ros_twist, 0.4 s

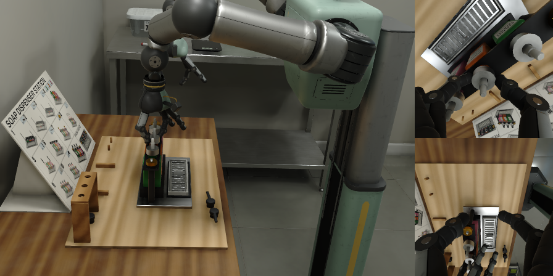R 460 -241 252, 0 0 -100, -100 -8 0, 42, tips 0 -31 145, 23 101 131, 0 29 146, -23 103 129. L 509 2 163, 0 1 -100, 71 70 0, 29, tips 0 24 145, 23 -99 132, 0 -22 146, -23 -95 135. Base. Camera 453 1257 764, -7 -90 -43, -100 5 6

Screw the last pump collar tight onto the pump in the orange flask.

right_twist: {linear: {x: 0.000, y: 0.001, z: 0.000}, angular: {x: 0.00, y: 0.00, z: 0.00}}
right_gripper: {position: 0.042}
right_thumb: {thumb_x: 0.000, thumb_y: 0.000, thumb_z: 0.000}
right_index: {index_x: 0.000, index_y: 0.000, index_z: 0.000}
right_middle: {middle_x: 0.000, middle_y: 0.000, middle_z: 0.000}
right_ring: {ring_x: 0.000, ring_y: 0.000, ring_z: 0.000}
left_twist: {linear: {x: 0.001, y: 0.000, z: 0.002}, angular: {x: -0.02, y: 0.01, z: -1.60}}
left_gripper: {position: 0.014}
left_thumb: {thumb_x: 0.000, thumb_y: -0.005, thumb_z: -0.001}
left_index: {index_x: 0.000, index_y: 0.019, index_z: 0.011}
left_middle: {middle_x: 0.000, middle_y: 0.004, middle_z: -0.001}
left_ring: {ring_x: 0.000, ring_y: 0.014, ring_z: 0.010}
cmd_vel: {linear: {x: 0.000, y: 0.000}, angular: {z: 0.000}}
